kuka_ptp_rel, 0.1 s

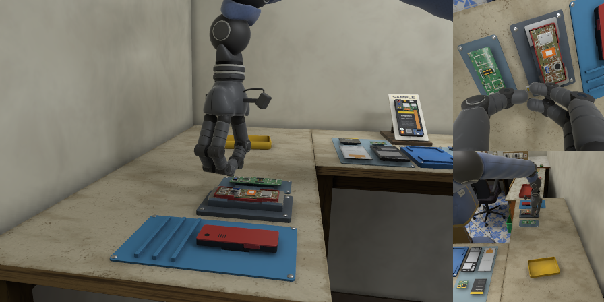R joints 124 33 -123 110 -62 24 95, 730 -135 43, 0 11 -99, 34 94 10, 0, tips 0 -12 158, 15 11 161, -15 9 159. Torso joints 462. Camera 572 552 251, 22 -95 -23, -97 -22 1

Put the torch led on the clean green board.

PTP_REL {A1 0.48, A2 1.49, A3 -0.92, A4 0.14, A5 -0.27, A6 -0.03, A7 -1.63}
GRIP(0.5)
